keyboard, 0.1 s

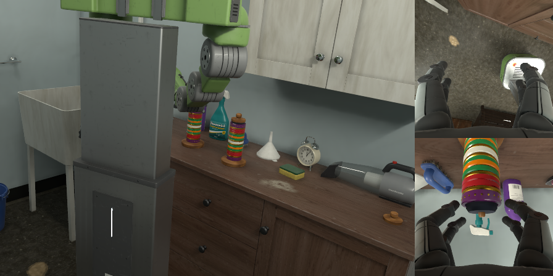R -15 443 1843, 48 63 62, -79 0 61, 82, tips 18 -52 146, 18 46 147, -18 44 146, -18 -45 146. L -453 588 1657, 0 100 0, 92 0 -39, 126, tips 18 74 147, 18 -74 147, -18 -74 147, -18 74 147. Base. Camera 646, 3 31 95, 100 -9 0

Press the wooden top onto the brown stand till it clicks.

R> a4 r4 s7 x1 thumb 0 1 0
